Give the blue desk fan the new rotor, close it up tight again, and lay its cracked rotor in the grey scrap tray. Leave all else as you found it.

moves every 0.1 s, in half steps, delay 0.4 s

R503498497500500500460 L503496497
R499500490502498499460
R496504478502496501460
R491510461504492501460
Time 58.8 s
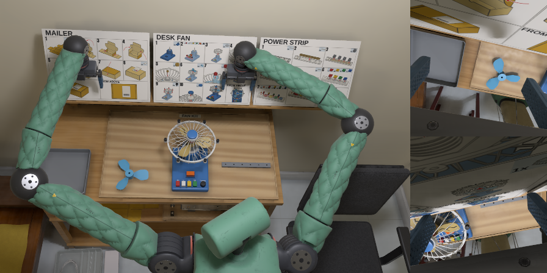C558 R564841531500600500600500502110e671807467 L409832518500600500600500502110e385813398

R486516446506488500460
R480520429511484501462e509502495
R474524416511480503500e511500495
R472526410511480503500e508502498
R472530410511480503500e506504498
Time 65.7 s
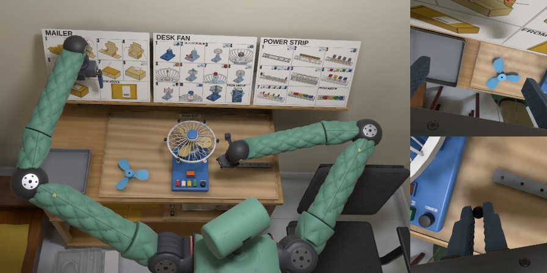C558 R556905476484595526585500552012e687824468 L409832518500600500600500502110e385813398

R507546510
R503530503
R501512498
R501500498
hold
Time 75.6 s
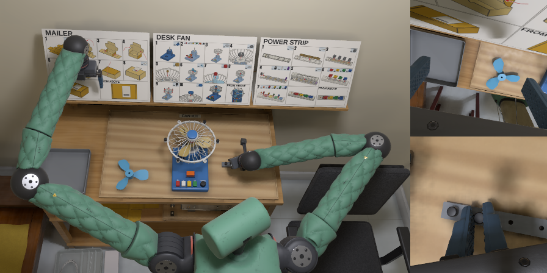C558 R570925490480586548592500539012e702841464 L409832518500600500600500502110e385813398

R500498500
R499500502
R501506502
R502512499
R502514499
R502514499
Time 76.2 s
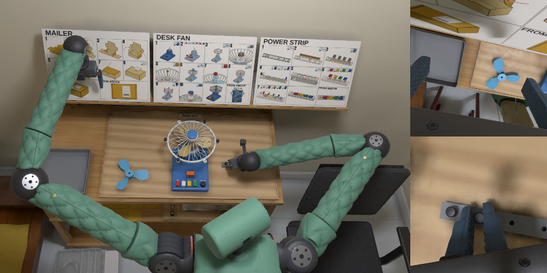C558 R570926490480586548592500539012e702841465 L409832517500600500600500502110e385813398

R502510499
hold
hold
R502500499500500500510
R502500499500500500509
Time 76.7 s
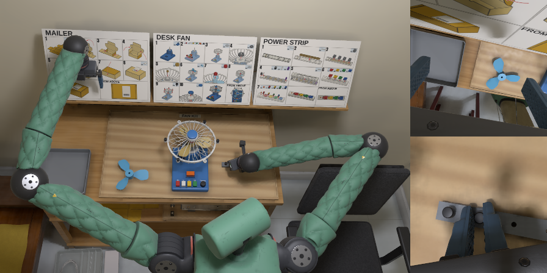C558 R570929490480586547592500539012e701844466 L409832517500600500600500502110e385813398

hold
hold
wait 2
R503490495
R505478488
R506464484
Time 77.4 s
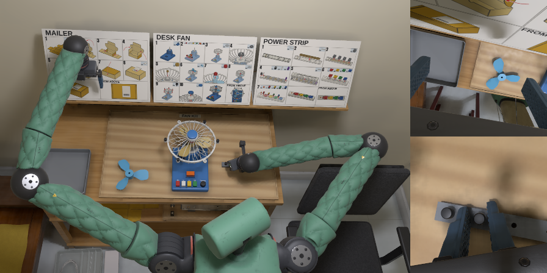C558 R570929491480586547592500539021e701844466 L409832518500600500600500502110e385813398

R505452482500502500500
R498442492500510500500e489464497
R487432506500518500500e471450506
R475420515500522500500e456444513
R471410521498526501500e449442512
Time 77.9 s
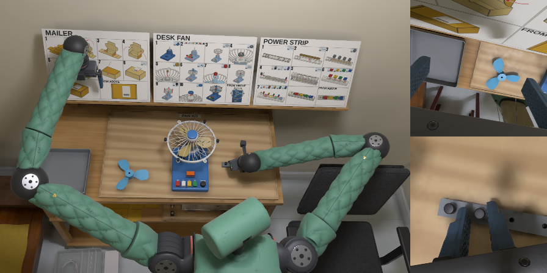C558 R571926489480586547592500539021e702842464 L409832518500600500600500502110e385813398

R469402523498530501500e445436510
R469400521500530500500e442436508
R467400522500530500500e436438510
R463406525498532501500e433444513
R455418532498532501500e420450519
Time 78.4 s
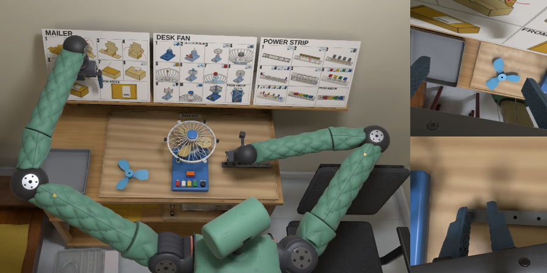C558 R567909490487586549597500526021e695828465 L409832518500600500600500502110e384813398

R443436539500532500500e408460526
R432456545500532500500e395470534
R423474551498532501500e384480539
R427490550500528500500
R434498546500526500500
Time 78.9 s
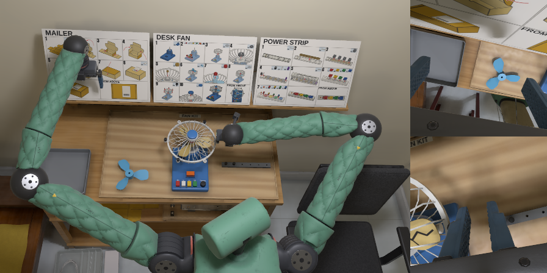C558 R556882498503587549600500494021e678811466 L409832517500600500600500502110e385813398

R449508540501520502500
R470520534501512502500
R489526526502506501500
R501524518
R505518509
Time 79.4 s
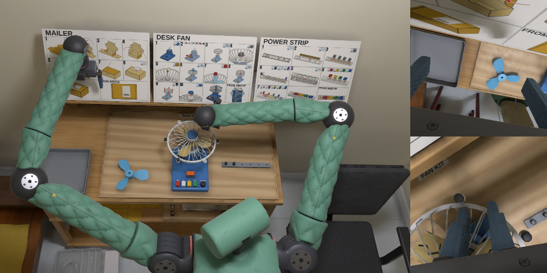C558 R538876510515587546595500469021e651805473 L409832518500600500600500502110e385813398

R503506503500500500500
hold
hold
hold
R505508503
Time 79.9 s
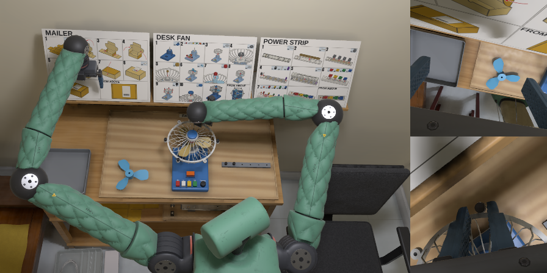C558 R532883518519587545592500461021e645808477 L409832518500600500600500502110e385813398

R509518508
R509524510
R509520508
R505512503
hold
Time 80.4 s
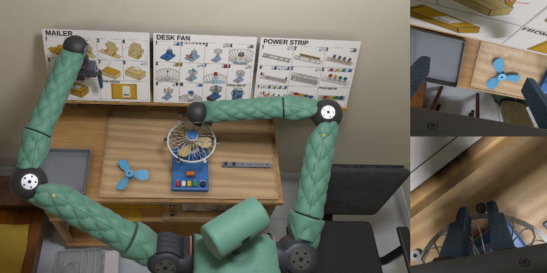C558 R532883518519587545592500461021e645809478 L409832517500600500600500502110e385813398

R501496498
R501496498500500500479
hold
hold
hold
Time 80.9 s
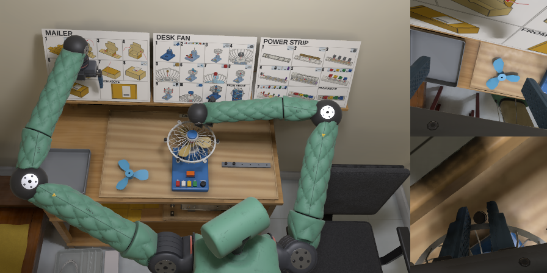C558 R533888520519587545592500461021e645812479 L409832518500600500600500502110e385813398

hold
hold
R504484499e487496499
R503472497
R507466496
R514470492
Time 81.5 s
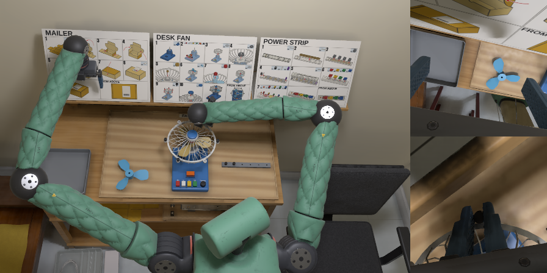C558 R533888520519588545592500461012e645812479 L409832518500600500600500502110e385813398

R530484481
R546492470
R566498456
R582502445
R591516441e576508476
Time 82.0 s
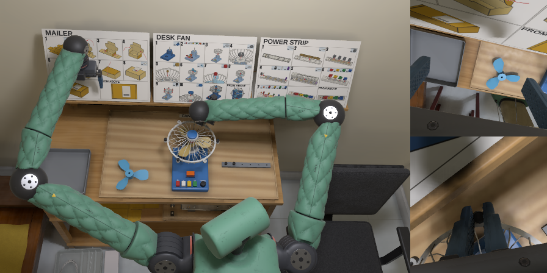C558 R534883520519587545592500461012e647809477 L409832517500600500600500502110e385813398

R591532441e573514477
R584552445
R574568452
R565578457
R561582460e542544501
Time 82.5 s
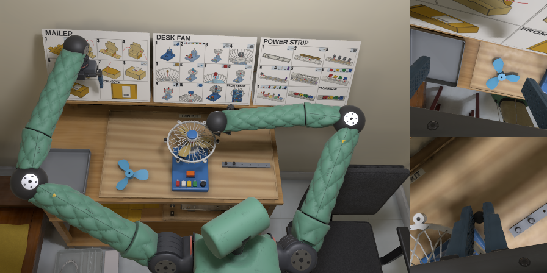C558 R554885507519587545592500461012e665808471 L409831517500600500600500502110e385813398

R561584460e538546502
R559584460e537550504
R545580468e526552511
R529574479e509548516
R516556489
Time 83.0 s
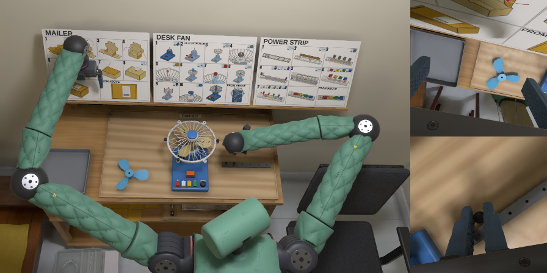C558 R571903497519587545592500461012e681817468 L409832518500600500600500502110e385813398

R505534496
R501516498
hold
hold
hold
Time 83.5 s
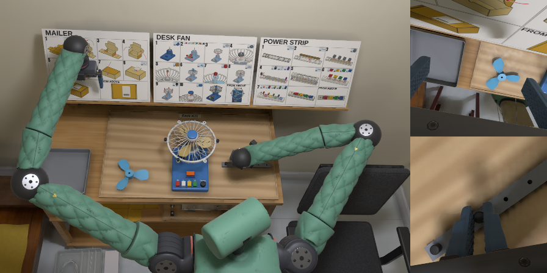C558 R582924490519588545592500461012e688828469 L409832518500600500600500502110e385813398

R504498499
R504502499
R502508499
R502514499
R501516498
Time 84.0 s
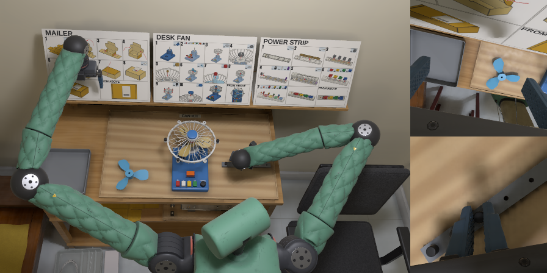C558 R582925490519587545592500461012e688829470 L409832517500600500600500502110e385813398

R501514498
R501508498
hold
hold
R501498498500500500510
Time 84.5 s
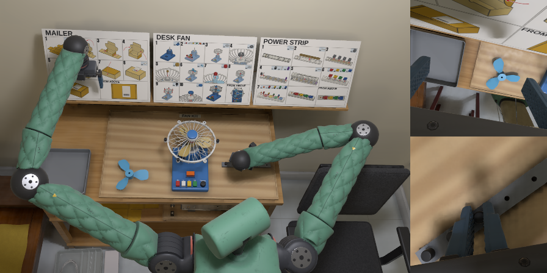C558 R582929490519587545592500461012e687831471 L409832518500600500600500502110e385813398

R501498498500500500509
hold
hold
R501490496
R499478488
R490460478e489478499
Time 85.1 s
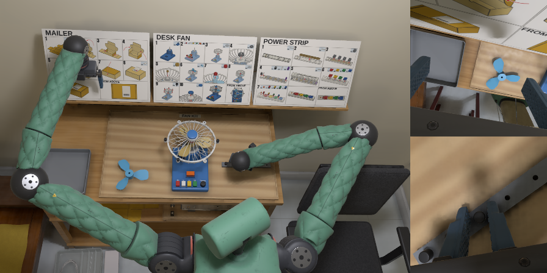C558 R582930490519587545592500461022e687832472 L409832518500600500600500502110e385813398

R477446469498502501500e475466501
R459436460e460458507
R445432453497502503500e446456509
R436430452495504504500
R433428448495504504500
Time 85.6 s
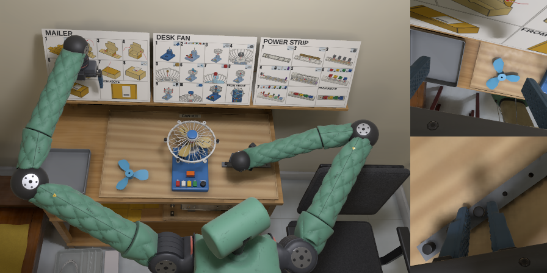C558 R581926488519587545592500461021e686829471 L409832518500600500600500502110e385813398

R433426447494504502500
R433426448494504502500e431454505
R432428451495504504500e432456503
R428430452493502504500e430458501
R422434460493502504500
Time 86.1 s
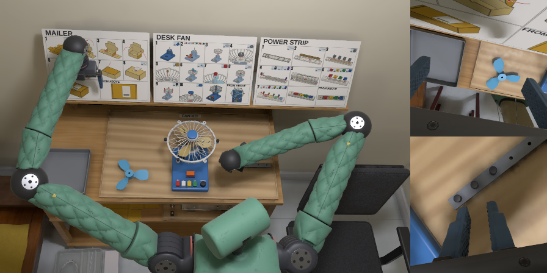C558 R568910477519589541591500459021e673816472 L409832517500600500600500502110e385813398

R415440470495504504500
R405446481495504504500
R400456491495504504500e404486513
R399464502495504504500e404492513
R399472510495502504500e406502514
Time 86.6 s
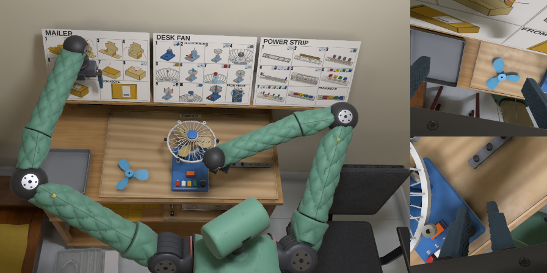C558 R546889463517592536590500456021e654803471 L409832517500600500600500502110e385813398

R404480515495502504500e411512517
R419486515495502504500e425514513
R440496515497502503500e441516513
R460510514
R481522512501500502500
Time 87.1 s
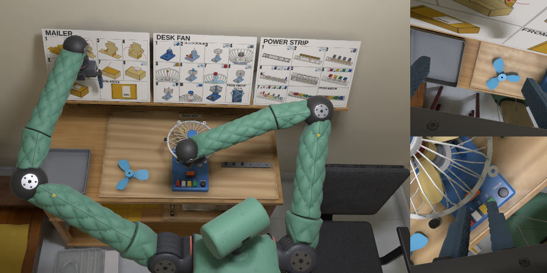C558 R519878462516594530588500453021e629798473 L409832518500600500600500502110e385813399

R495526510
R504522505
hold
hold
hold
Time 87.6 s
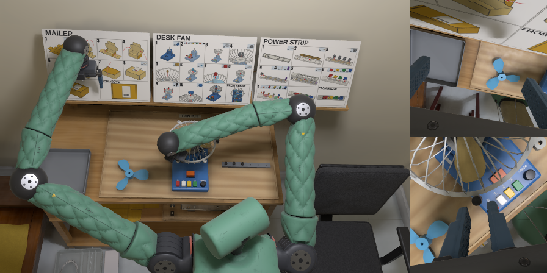C558 R504880466516595527587500451021e616801475 L409832518500600500600500502110e385813399

R502508499
R503520503
R505526505
R505520505
R504510501
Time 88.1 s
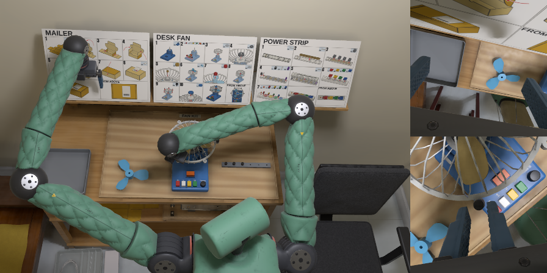C558 R504883467515595527587500451021e616802476 L409832517500600500600500502110e385813398

hold
hold
R501498498500500500479
hold
hold
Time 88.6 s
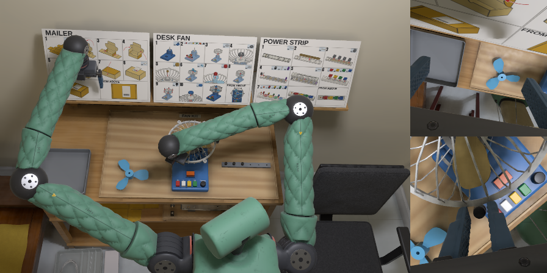C558 R504888468515595527587500451021e616805478 L409832518500600500600500502110e385813398

hold
hold
hold
R504484499
R504474499
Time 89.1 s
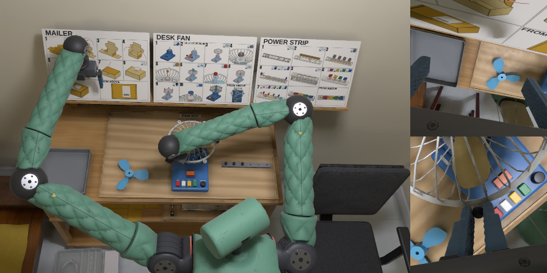C558 R504888468515595527587500451013e616805478 L409832517500600500600500502110e385813398

R508466498
R513468494
R530478489
R552486485e540494495
R575486478e562492493
R592484474e579496492
R603488475e591504491
